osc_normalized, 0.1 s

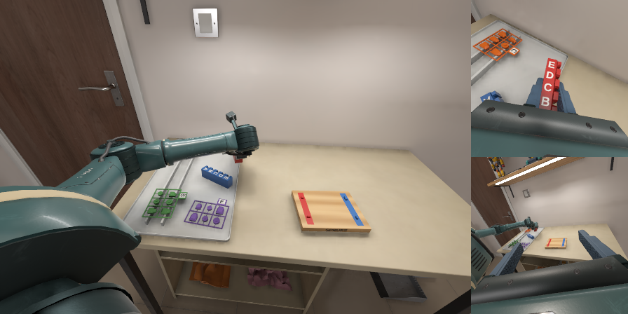R 282 -301 342, 64 76 -7, 77 -64 1, 110. L 604 406 92, 55 55 -62, 72 -69 2, 26. Base. Head 35 35. Camera 101 51 482, 67 47 -57, 58 -82 0

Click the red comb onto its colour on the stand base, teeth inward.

[0.000, 0.000, 0.000, 0.000, 0.000, 0.000, -1.00, -0.055, -0.133, 0.000, 0.007, 0.002, -0.023, 1.00, 0.000, 0.000, 0.000, 0.000, 0.000]
